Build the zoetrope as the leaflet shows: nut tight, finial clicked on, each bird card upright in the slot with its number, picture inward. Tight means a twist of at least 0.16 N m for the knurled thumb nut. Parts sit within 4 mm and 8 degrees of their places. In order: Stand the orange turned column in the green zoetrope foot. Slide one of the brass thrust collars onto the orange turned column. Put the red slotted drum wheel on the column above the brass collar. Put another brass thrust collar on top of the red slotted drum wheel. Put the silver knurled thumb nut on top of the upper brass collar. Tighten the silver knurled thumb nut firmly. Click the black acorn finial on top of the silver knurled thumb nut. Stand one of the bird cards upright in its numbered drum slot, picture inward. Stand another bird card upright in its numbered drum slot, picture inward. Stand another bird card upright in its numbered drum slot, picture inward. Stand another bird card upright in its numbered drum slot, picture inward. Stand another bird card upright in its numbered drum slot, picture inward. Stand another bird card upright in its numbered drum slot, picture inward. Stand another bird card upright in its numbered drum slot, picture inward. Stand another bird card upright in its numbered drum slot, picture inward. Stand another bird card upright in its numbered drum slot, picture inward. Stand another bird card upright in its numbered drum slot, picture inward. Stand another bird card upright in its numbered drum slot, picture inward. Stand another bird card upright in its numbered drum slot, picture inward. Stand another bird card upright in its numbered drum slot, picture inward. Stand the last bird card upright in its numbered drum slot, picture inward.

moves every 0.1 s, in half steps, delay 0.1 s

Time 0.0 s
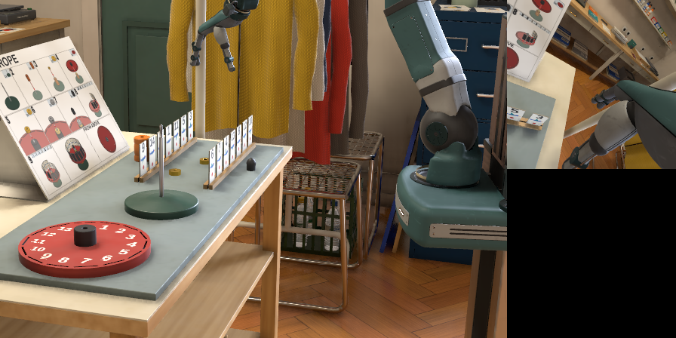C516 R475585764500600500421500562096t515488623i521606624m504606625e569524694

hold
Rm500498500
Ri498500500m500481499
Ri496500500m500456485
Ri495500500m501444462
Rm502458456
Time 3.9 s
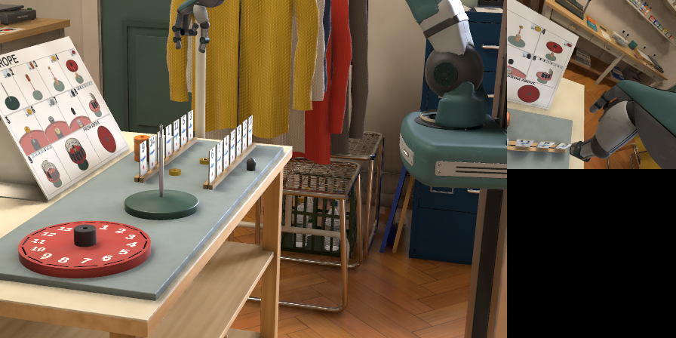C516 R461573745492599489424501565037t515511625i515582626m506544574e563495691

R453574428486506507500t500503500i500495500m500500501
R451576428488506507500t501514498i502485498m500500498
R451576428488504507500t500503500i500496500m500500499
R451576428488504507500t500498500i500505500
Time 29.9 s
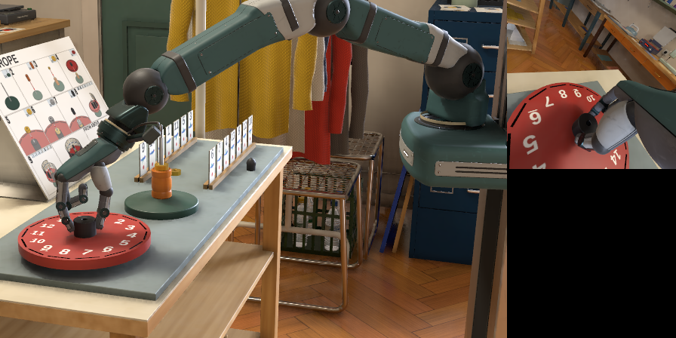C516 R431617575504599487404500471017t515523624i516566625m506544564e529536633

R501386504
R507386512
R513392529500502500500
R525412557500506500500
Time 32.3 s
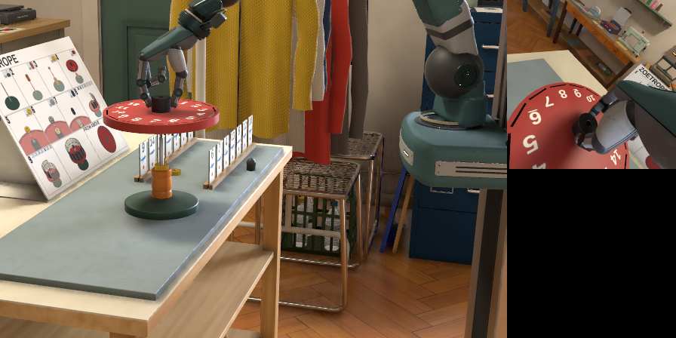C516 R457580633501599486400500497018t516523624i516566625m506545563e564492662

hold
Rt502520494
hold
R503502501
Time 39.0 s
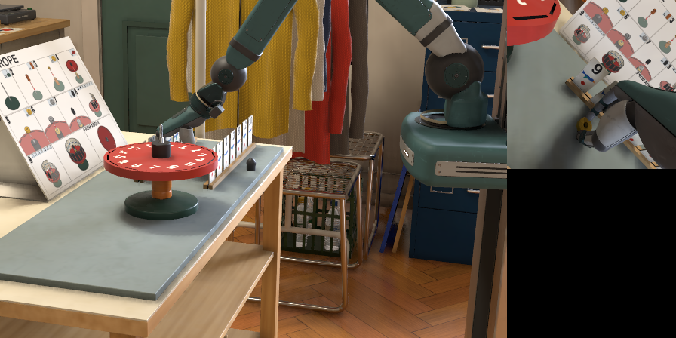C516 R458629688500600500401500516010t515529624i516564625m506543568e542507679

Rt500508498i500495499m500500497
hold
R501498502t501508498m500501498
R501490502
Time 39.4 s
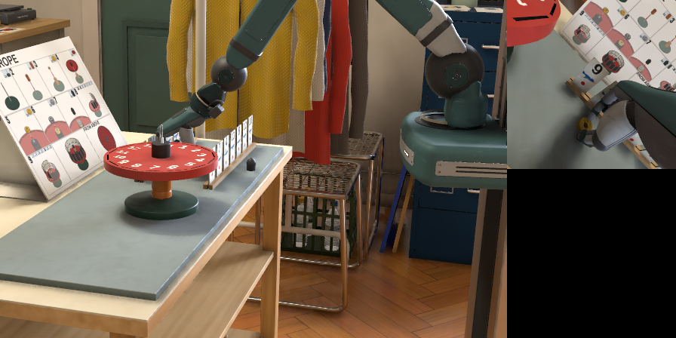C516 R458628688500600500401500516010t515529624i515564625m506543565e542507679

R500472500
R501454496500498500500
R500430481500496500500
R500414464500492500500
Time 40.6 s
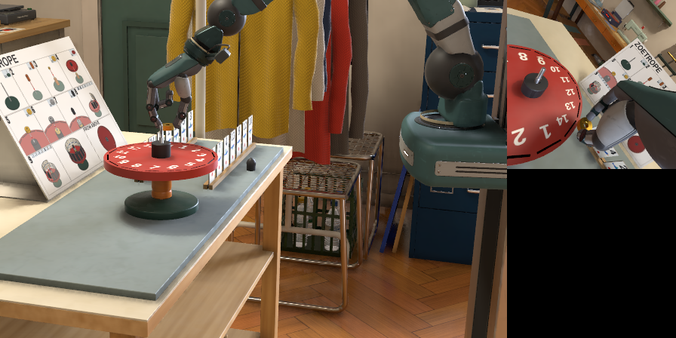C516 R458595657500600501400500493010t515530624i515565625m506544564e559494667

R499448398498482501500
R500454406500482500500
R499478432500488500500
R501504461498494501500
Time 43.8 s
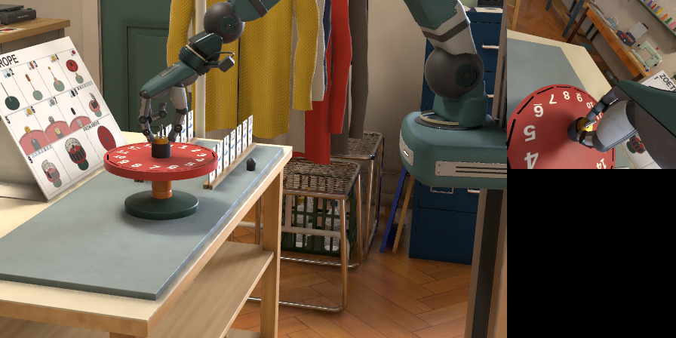C516 R457596633498600498402498479014t515527624i515567625m506545563e557496660

hold
Rm500500506
Rm500500505
Rm500499505
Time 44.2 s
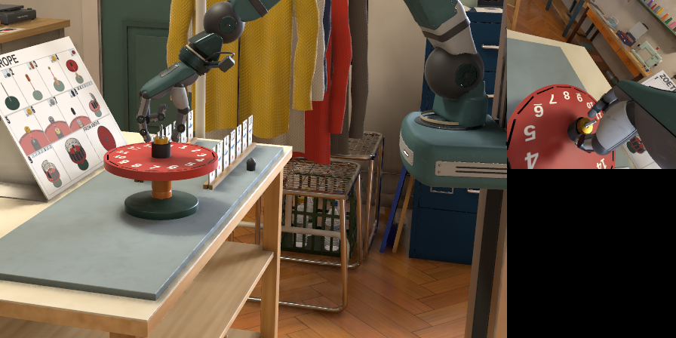C516 R457597633498600498402498479022t515522624i515572625m506544569e557496660

Rm500500502
Rm500500502
hold
R501492502
R501476502
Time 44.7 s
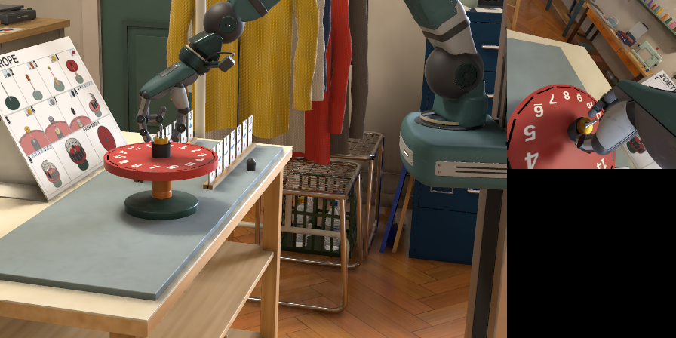C516 R457597633498600498402498479022t515521624i515573625m507544574e557496660

R506472523500504500500
R515484560501510497500
R522502592501516496500
R526512608501520496500
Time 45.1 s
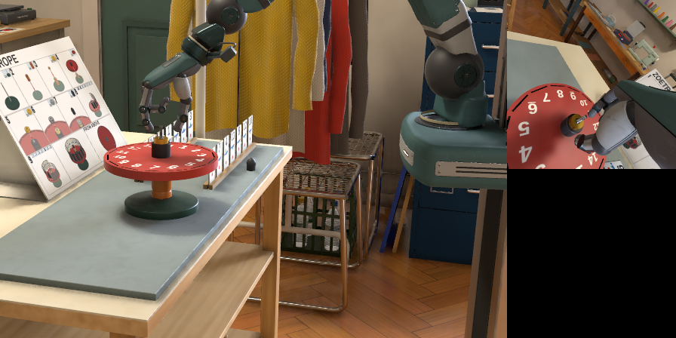C516 R459593640499600499401499484022t515521624i515573625m507544574e562493663

R527516611501522497500
R528518613501522497500
R526518614501522496500
R526518614501522496500
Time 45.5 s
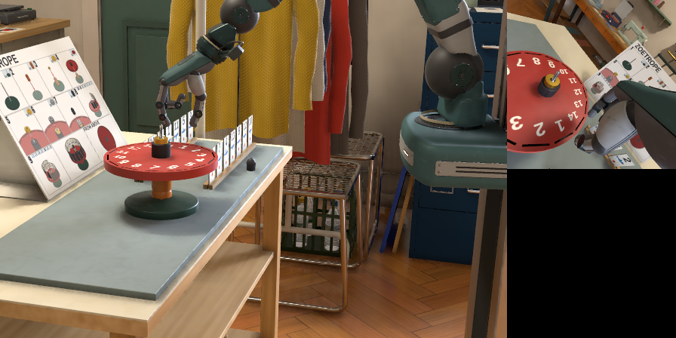C516 R465595659500600499400500497022t515521624i515573625m507544574e565491668

R527518616501524496500
R527518618501524496500
R527518618501524496500
R527518618501524496500
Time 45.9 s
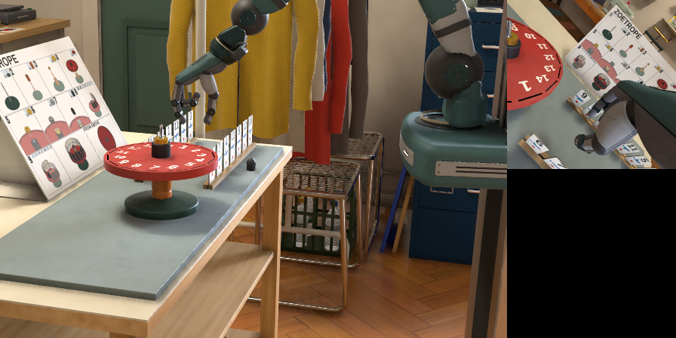C516 R471599682503600498401503514022t515521624i515573625m507544574e566491674

R529518617501524496500
R529518617501524496500
R529518617501524496500
R529518617501524497500
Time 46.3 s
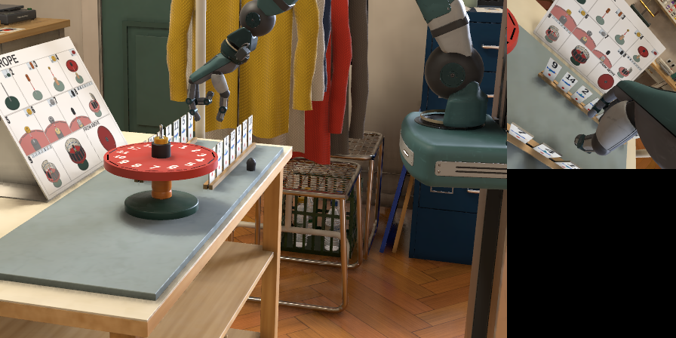C516 R476603704506600497405506531022t515521624i515573625m507544574e566492680

R529518617501524497500
R529518617501524496500
R529518617499524496500
R529522615499522496500
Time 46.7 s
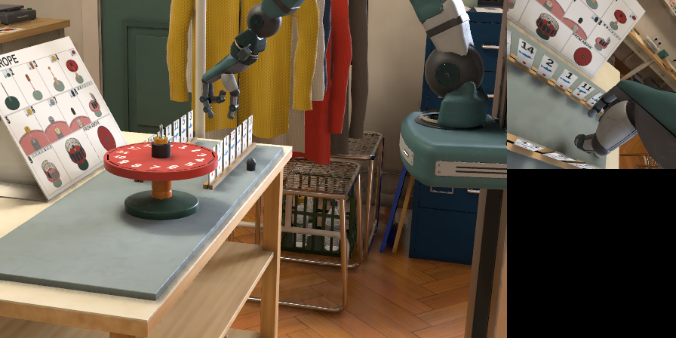C516 R483607729508600495413509549022t515521624i515573625m507544574e564495690

R526538601501518497500
R521564577501514497500
R513574548500508500500
R506560523
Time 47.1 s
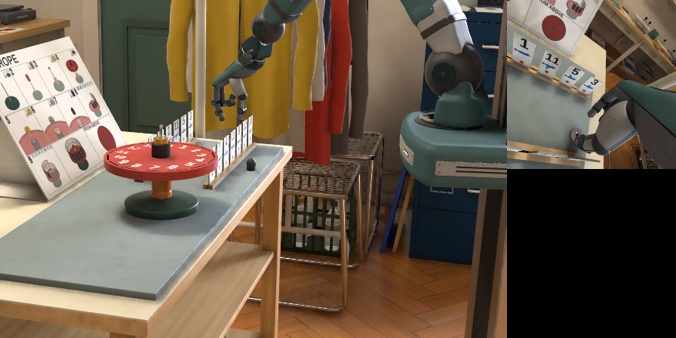C516 R488617747509599493420512559022t515521624i515573625m507544574e558501700

R503536508
hold
R503504501
R501500502500500500500
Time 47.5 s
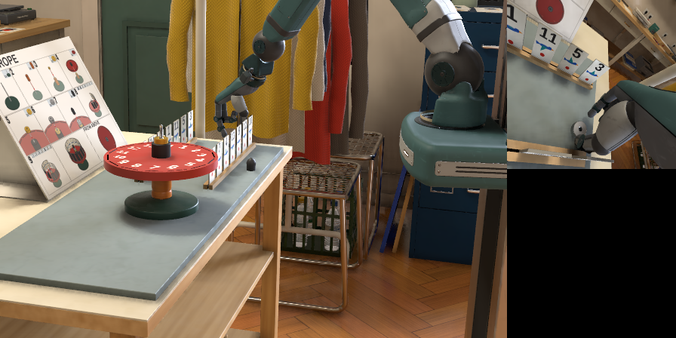C516 R488623749509599493421511560022t515521624i515573625m507544574e556503702

hold
R500500500
R500508500501500502500
R500520500503500503500
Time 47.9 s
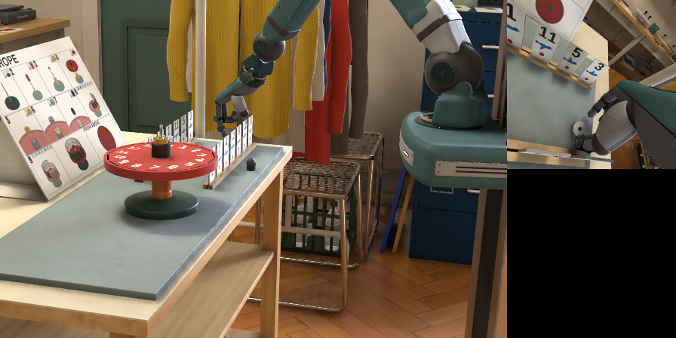C516 R488623749509599493421511560022t515521624i515573625m507544574e556503702

R498528501504500505500
R497524503505500507500
R493514505505500509500
R491504505508500510500
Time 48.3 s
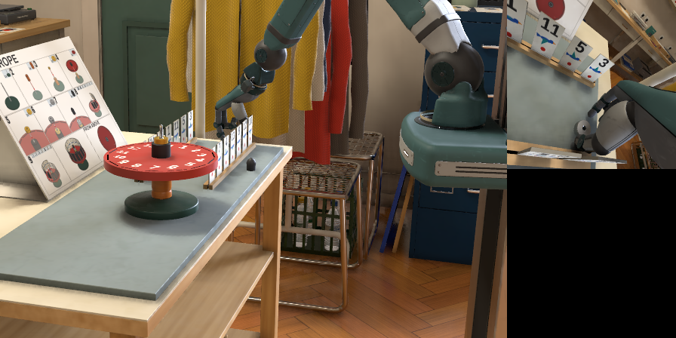C516 R488628749506600496420507560023t515521624i515573625m507544574e554505703

R493502505505500509500
R501500502
R506500498501500502500
hold
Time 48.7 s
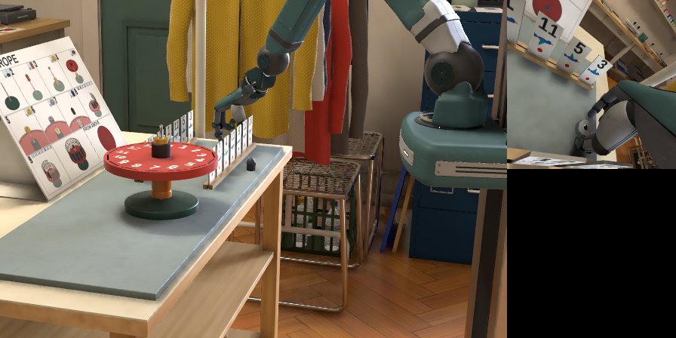C516 R487628750500600500420500560023t515521624i515572625m507544574e554505704

hold
hold
R502498499
Rt501504500i500496500
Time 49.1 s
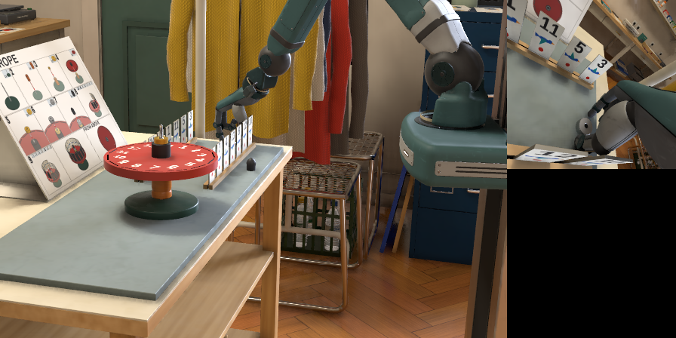C516 R487628750500600500420500560023t515521624i515572625m507544574e554505703

R501502497
Rt500504500i500496500
R500502500t500503500i500496500
Rt500503500i500496500
Rt500503500i500495500
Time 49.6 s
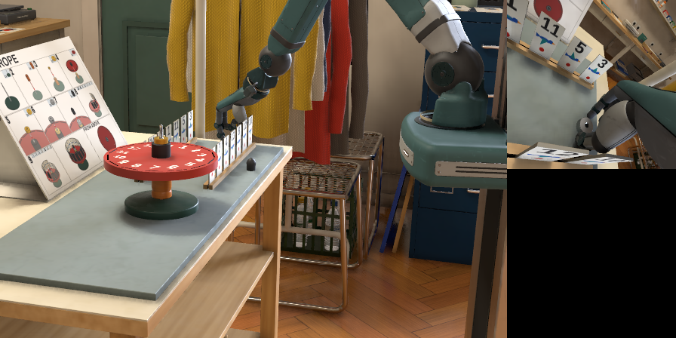C516 R487628750500600500420500560017t515525624i515569625m507544574e554505703

Rt500504500i500495500
Ri500494500
Rt500501500i501493499
R502504499t500501500i501496499
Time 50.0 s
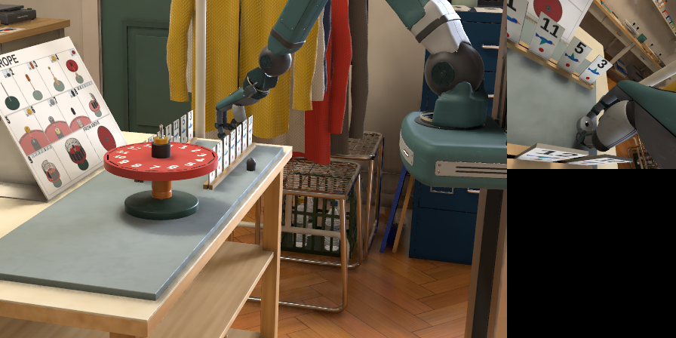C516 R487628750500600500420500560013t515528624i515567626m507544574e554505703

Rt500505499i501492498m500500498
Rt500508498i501491498m500500497
Rt501508498
Rt501508498m500500497
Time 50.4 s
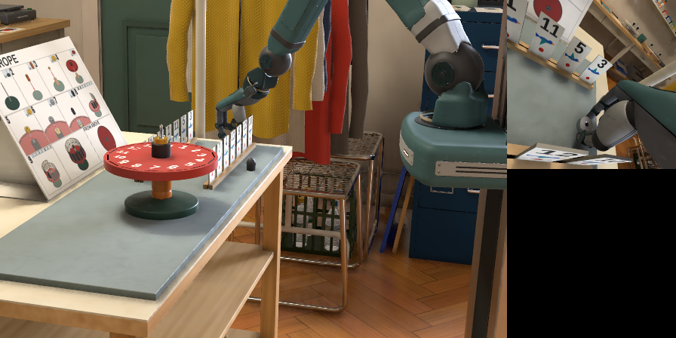C516 R487628750500600500420500560012t515528624i515566626m507544572e554505703

Ri502490497m500500497
Rm500500497
Rm500500497
R502502499
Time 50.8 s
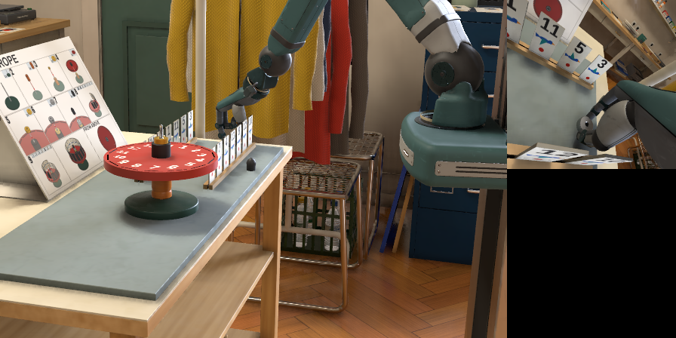C516 R487628750500600500420500560011t515529624i515565626m507544569e554505703

R502496499i501491498m500500497
R501488497
R499470498m500500497
R497454491500498500500
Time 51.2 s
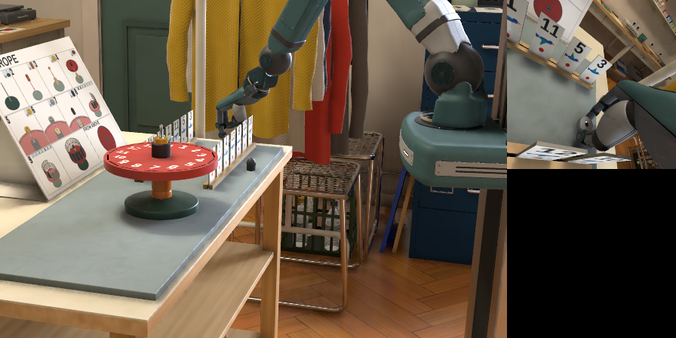C516 R487627749500600500420500560011t515529624i515565626m507544565e556504702

R492440467500494500500
R485434442500488500500m500501499
R478444416500482500500
R475460401499478498500
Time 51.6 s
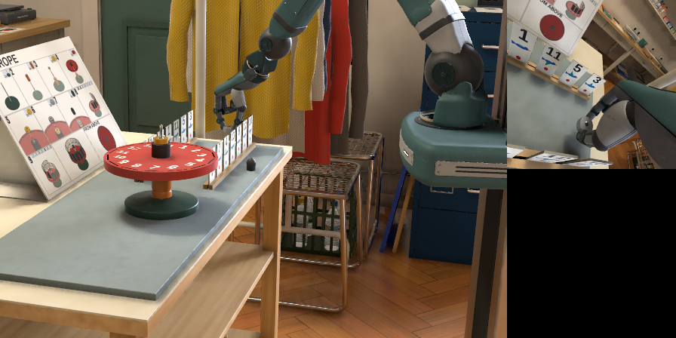C516 R486616743500600500418500557011t515529624i515565626m507545564e560498696

R472470393499478498500
R471470391498478501500
R471468391498476501500
R471468389500476500500
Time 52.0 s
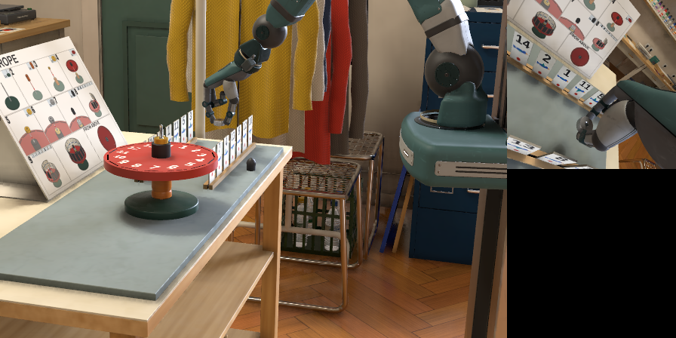C516 R480608721500600500409500542012t515529624i515565626m507545563e565493685

R471470389500476500500
R473470389498476501500
R471468389498476501500
R470470387497476499500
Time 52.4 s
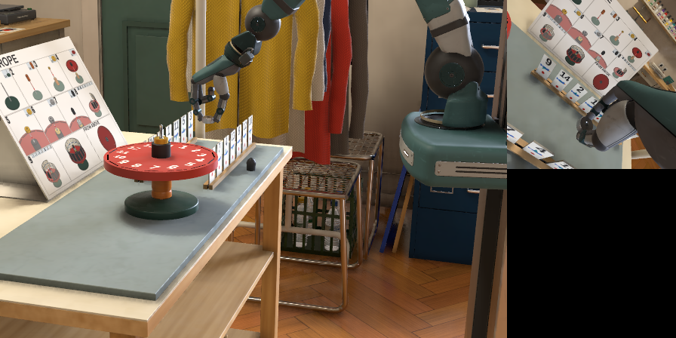C516 R475602702500600501404500527012t515529624i515565626m507545563e567491679

R470470387497476499500
R472470387498476501500
R472468387498476501500
R472468387498476501500
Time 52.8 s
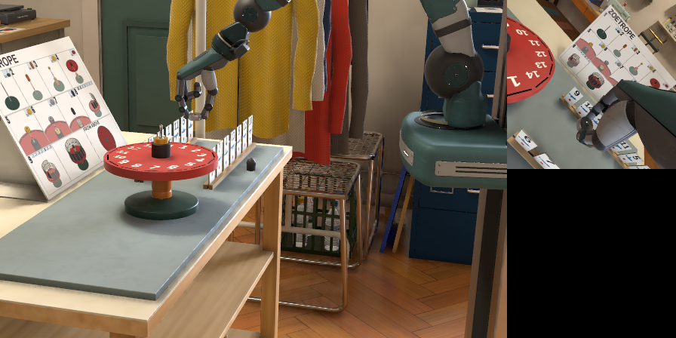C516 R469596680500600500401500511012t515529624i515565626m507545563e568490673

R472470387500476500500
R474470386500478500500
R473470389498480501500
R473468389498480501500
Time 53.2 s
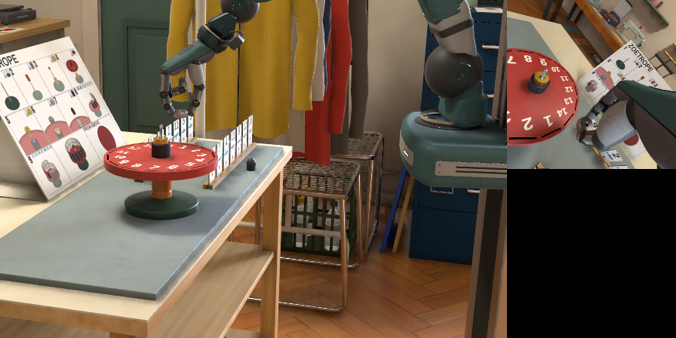C516 R463589656500600501400500492012t515529624i515565626m507545563e566491667

R474470392498480501500
R479476399500482500500
R485494429500488500500
R492512460498494501500
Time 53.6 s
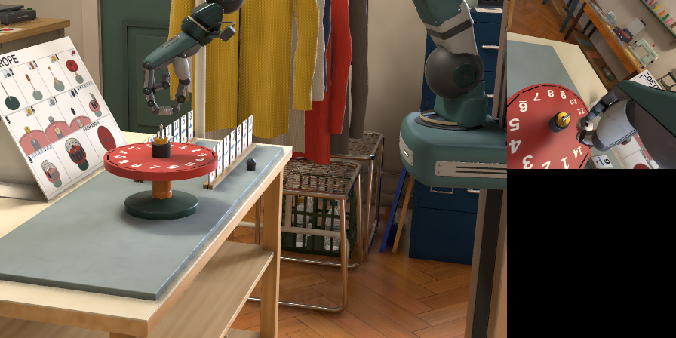C516 R457583636500600501402501479012t515529624i515565626m507545563e562493661

R498512482498498501500
hold
hold
R500500500
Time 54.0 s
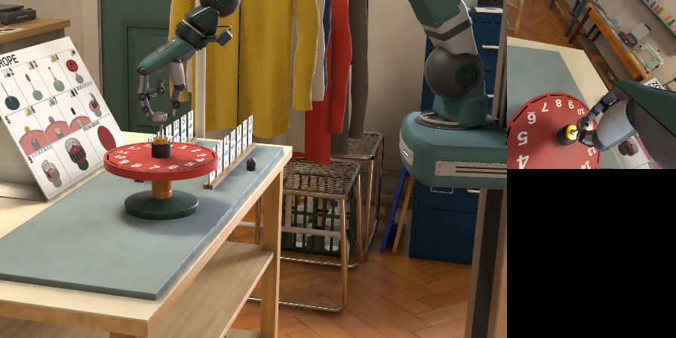C516 R457585632500600500403501477012t515529624i515565626m507545563e561494661

R501502502
R501508502499500503500
R503512503499502503500
R503514503
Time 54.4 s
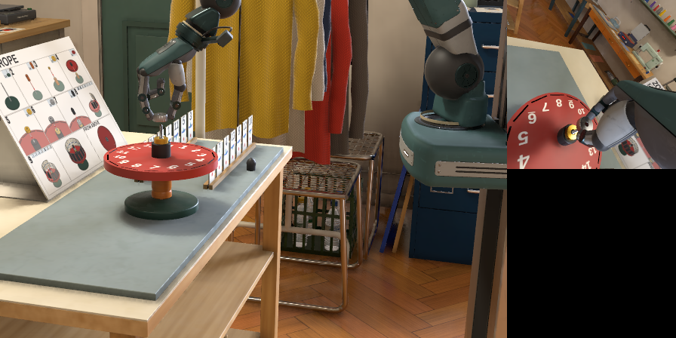C516 R457586633500600500403500477012t515529624i515565626m507545563e561494661

R501514502
R500512500
R500512500
R500514500
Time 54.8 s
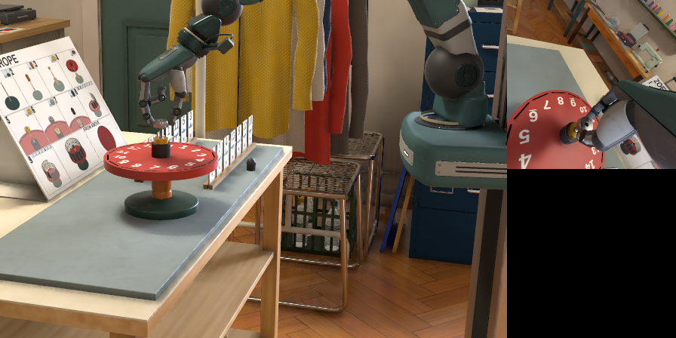C516 R457589633499600499402499478012t515529624i515565626m507545563e560494661

R500516500
R500514500
R501512502
hold
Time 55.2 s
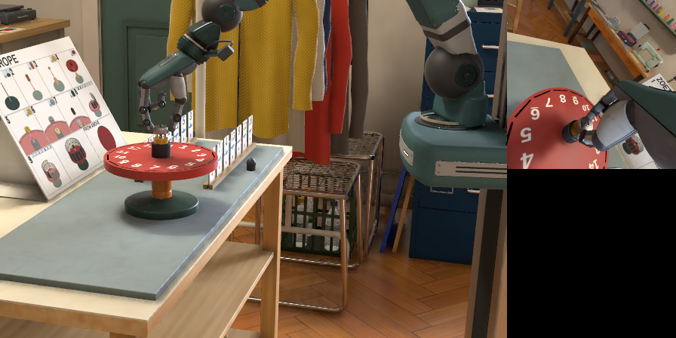C516 R457592633499600499402499478012t515529624i515565626m507545563e559495660

R500502500
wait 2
R500502500t501504499i500496499
Rt500501500i500500501
Rt500498500i500502500
Rt500496500i500504500
Rt500494500i500506499m500500502
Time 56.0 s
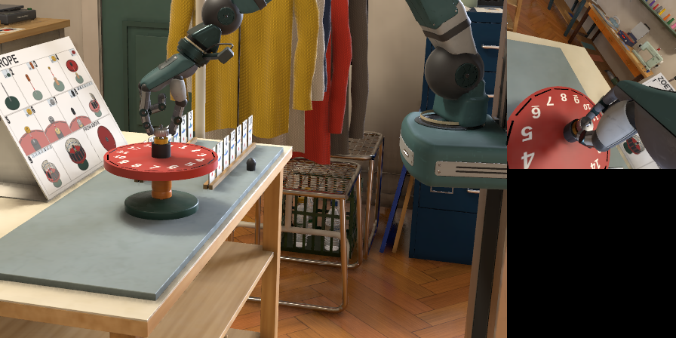C516 R457593633499600499402499478014t515527624i515567626m507545563e558495660

Rm500499506
Ri500502500m500498507
Rt500499500m499499508
hold
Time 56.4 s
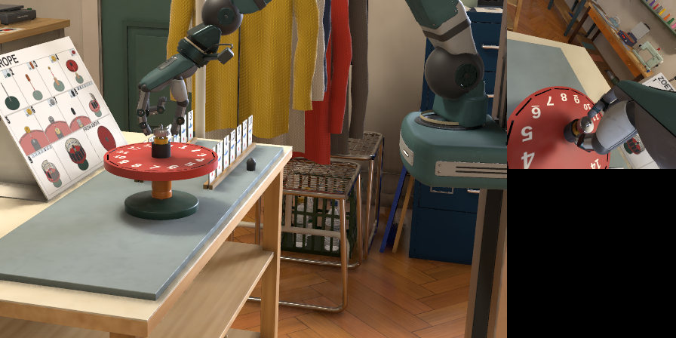C516 R457593633499600499402499478021t515522624i515572625m507544569e558495660

Rm500500502
Rm500500502
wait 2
R492502490500498500500
R484504478502496499500
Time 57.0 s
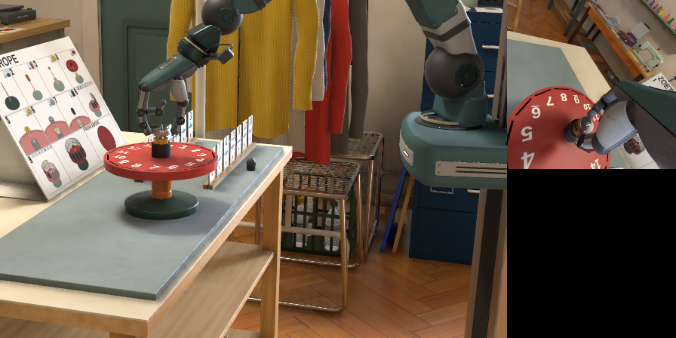C516 R457593632499600499403499478021t515522624i515572626m506543574e558496660

R480502467502494499500
R490502465502494499500
R524500483500496500500t501505500
R557500509t501506500
